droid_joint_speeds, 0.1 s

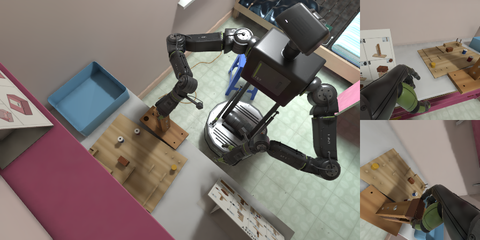R joints 83 50 -68 107 50 -96 39, 537 -278 263, 1 -35 -94, 100 3 0, 34, tips 15 13 124, 15 78 125, 7 45 62, -10 43 56, -22 42 51. L joints 63 45 -74 121 37 -60 97, 477 41 148, 5 -57 -82, -100 -8 0, 43, tips 15 -7 124, 15 -87 126, 7 -44 75, -10 -40 66, -22 -39 60. Torso joints 402. Base. Camera 804 60 1261, -27 -24 -93, -67 74 1

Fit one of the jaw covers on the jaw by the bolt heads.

[-0.04, 0.01, -0.01, 0.01, -0.03, 0.03, 0.02, 0.81, 0.000, 0.000, 0.000, 0.000, 0.000, 0.000, 0.000, 0.000, 0.000, 0.000, 0.000, 0.000, 0.000, 0.000, 0.000, 0.00, 0.00, 0.00, 0.00, 0.00, 0.00, 0.00, 0.55, 0.000, 0.000, 0.000, 0.000, 0.000, 0.000, 0.000, 0.000, 0.000, 0.000, 0.000, 0.000, 0.000, 0.000, 0.000, 0.000, 0.000, 0.000, 0.00]
